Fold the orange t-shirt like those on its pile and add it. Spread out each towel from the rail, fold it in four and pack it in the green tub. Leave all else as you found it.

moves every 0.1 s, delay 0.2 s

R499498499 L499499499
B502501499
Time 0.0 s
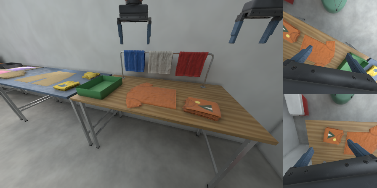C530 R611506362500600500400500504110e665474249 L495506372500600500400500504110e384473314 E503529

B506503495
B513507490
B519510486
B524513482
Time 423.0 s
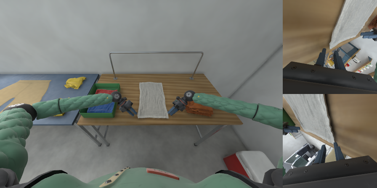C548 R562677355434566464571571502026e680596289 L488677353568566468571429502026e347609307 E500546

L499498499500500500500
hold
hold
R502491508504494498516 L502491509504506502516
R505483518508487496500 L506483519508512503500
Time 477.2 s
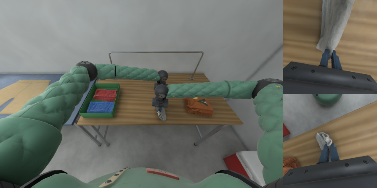C548 R537662353505600499401505514009e654582328 L544662394505600499401505514011e422578360 E500546

R493468500500496502500e500485503 L490467501500496502500
R490467501500495501500e497486506 L485467502500495501500
R489467501500494501500e495487507 L481467503500494501500
R487472502500494502500e494490507 L478472502500494502500
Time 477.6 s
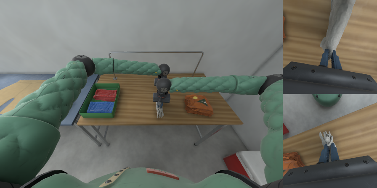C548 R536649353502600499400502510009e656575328 L541649395502600500401502510011e421570361 E500546

R486476502500494502500 L476475504500494502500
R486480502500491501500 L474479503500491501500
R485483504500488500500 L471483503500487501500
R483485505500487500500 L467484504500486500500
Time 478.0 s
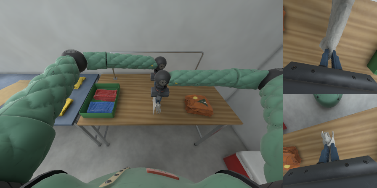C548 R531638355500600500400500500009e654570331 L532638397500600500400500501011e413563360 E500546

R481486506500487500500 L463486504500486500500
R480487506500486500500 L458487504500485500500
R479488507500487500500 L457488504500485500500
R478489508500487500500 L456489504500486501500
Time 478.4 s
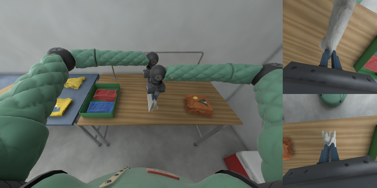C548 R524631357500600500402500481009e648566336 L517631398500600500402500480011e401559356 E500546

R477491508500486500500 L456491503500486501500e471496488
R477493509501486500500 L457492502500486500500e469496486
R477493509501487500497 L457493500500486500500
R476495509500488500500 L458495499500486500500
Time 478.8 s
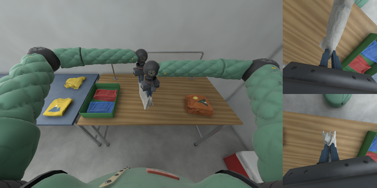C548 R515628361500600500408500461009e640564343 L498627400500600500409500460011e386556350 E500546

R475496509500489500500e475499515 L458496499500486500500
R475497510500490500500e473498515 L458497499500486500500
R474497510500490500500 L458497498500487500500
R472497511500490500500 L458497498500487501500
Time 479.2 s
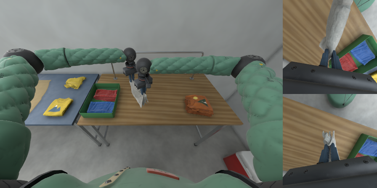C548 R504626366500600500416500446008e630563349 L480626400500600500419500442011e371555342 E500546

R472496512501490500500 L458496498500486501500
R472497512501490500500 L459497498500486500500e477501482
R471497512500490500500 L458497498500487500500e477501481
R471497513500491500500 L459497498500487501500e479502481
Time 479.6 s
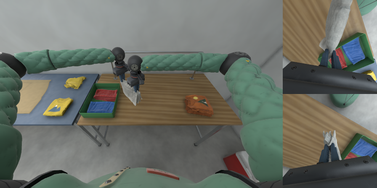C548 R492626371500600500425500434008e618562355 L462625399500600500432500427011e358555332 E500546

R471498513500490501500 L460497498500486501500e480502481
R472498513501490501500 L461497498500487500500e481502481
R473497513501490500500 L462497498500487500500e483503482
R472498512500490500500 L464497498500487501500e486502484
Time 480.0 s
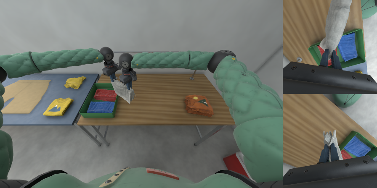C548 R479625377500600499435500424008e605562359 L443625398500600500448500415011e347554321 E500546

R471498512500490500500 L464498498500487501500e486503484
R473498512501492500500 L465498498500487500500e487504484
R474498512501493500500 L467498498500488500500e489503486
R475501511500494501500 L469499499500490501500e491503488
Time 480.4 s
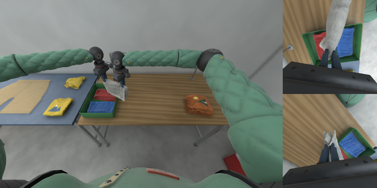C548 R466625383501600500446500416008e592562363 L427625398500600500465500406011e338554311 E500546

R474501511500496501500 L470500499500491501500e492504489
R475502511501497500500 L471502499500491500500e492505489
R475502511501497500500 L471503499500491500500e493504489
R475503510500497500500 L472504499500492500500e494503491
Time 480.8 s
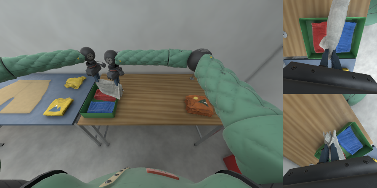C548 R454626388500600499452500412008e581562365 L413625397500600500479500402011e332554303 E500546

R476505510500496500500 L474504499500492501500
R476506510 L475504499500491501500
R477506510501497501500 L475505499500491500500
R479505509501497501500 L478505499501493500500
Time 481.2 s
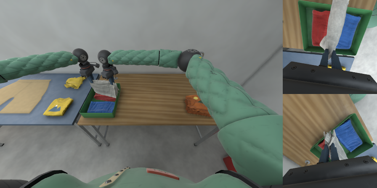C548 R443628393501600499456500410008e568563365 L401628397500600499492499400011e329555296 E500546

R481505507500497500500 L482505499500494501500
R487503505 L488503499500495501500
R492501503501498500500 L492501499500496500500
R497500501 L497499499
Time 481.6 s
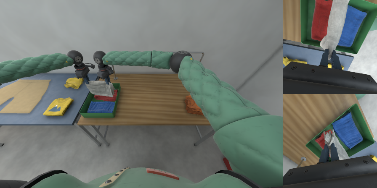C548 R434631397500600499459499409008e558565365 L392631397500600500502500400011e326557291 E500546

hold
R501498499
hold
hold
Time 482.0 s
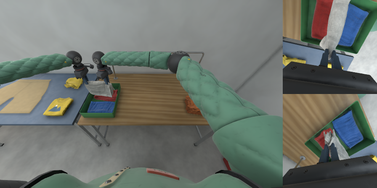C548 R432632398500600500460500408008e555565365 L390631397500600500504500400011e325557290 E500546

hold
R502498499 L501498498
R503497499 L502498498
hold
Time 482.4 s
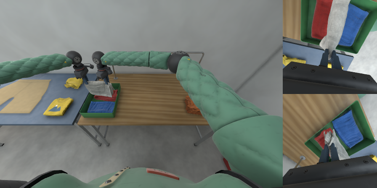C548 R432632398500600500460500408008e555565365 L390631397500600500504500400011e325557290 E500546

R502498498
hold
hold
hold
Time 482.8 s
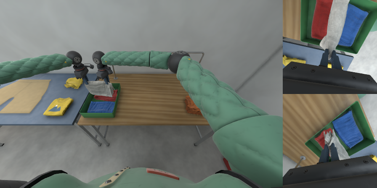C548 R433632398500600500460500408008e555565365 L390631397500600500504500400011e325557290 E500546

hold
hold
hold
hold
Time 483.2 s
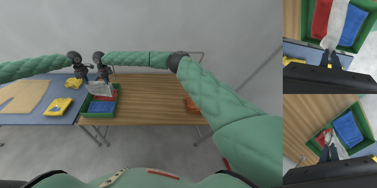C548 R433632398500600500460500408008e555565365 L390631397500600500504500400011e325557290 E500546

hold
R501503501500500500500 L502504501
R501508504500501500500 L502511504
R501512507500501500500 L502517506
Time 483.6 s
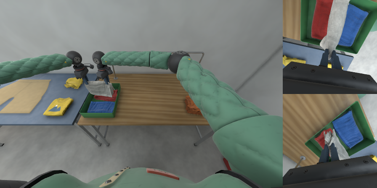C548 R433632398500600500460500408008e555565365 L390632397500600500504500400011e325557290 E500546

R501515507500502500500 L502520507e508507514
R501516505500502500500 L502521505501499500500e509507515
R501515504500502500500 L502521502
R501512502501502500500 L501520500
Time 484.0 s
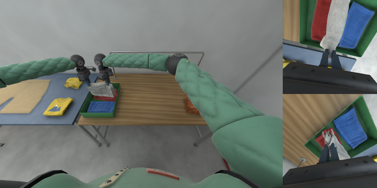C548 R432638401500600499457500410008e554568364 L391640400500600500504500400011e327559293 E500546

R501512500501502500500 L501518499
R501511497 L501514496
R502511494500498500500 L502510493
R502510490500497500500 L501508489
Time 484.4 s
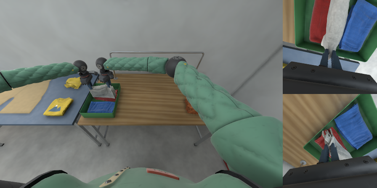C548 R432645402500600500454500411008e553572364 L391650401500600500505500400011e328562294 E500546

R501508487500497500500 L501507487
R501506484500496500500 L501505485
R501505481500496500500 L501504482
R502504480500496500500 L501504482
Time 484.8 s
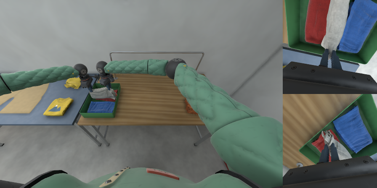C548 R432650398500600500458500409008e553575363 L391654396500600500505500400011e327564292 E500546

R501503479500495500500 L502504481
R501504479500495500500 L501504480
R501504478500496500500 L501504480
R501505478500497500500 L501504481
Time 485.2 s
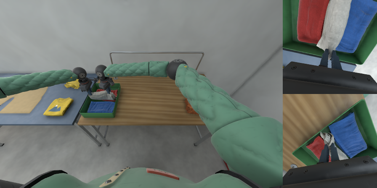C548 R433652390501600500464500407008e555576364 L391657389500600501505501400011e325565287 E500546

R501505478500497500500 L501504482e498501496
R501505477500497500500 L501504482e498500496
R501505477500497500500 L501503484
R501506479500497500500 L501503485
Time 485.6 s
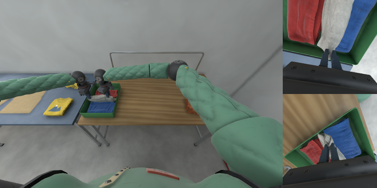C548 R433655380501600500468500405008e557577364 L391659381500600500505500400011e322564282 E500546

R501506481 L502504487499500500504
L501502492
R502500501 L501501497
R502498513499501500500 L501500500
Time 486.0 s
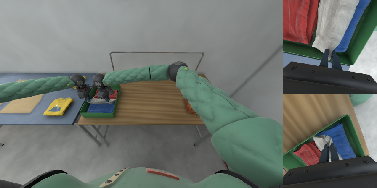C548 R433658372501600500470500404008e557579364 L392661376500600500504500400011e321565279 E500546

R501497519500502500500 L501500501
R501497516500502501500 L501500501
R501499510500502501500 L501501499
R501505502 L501504495
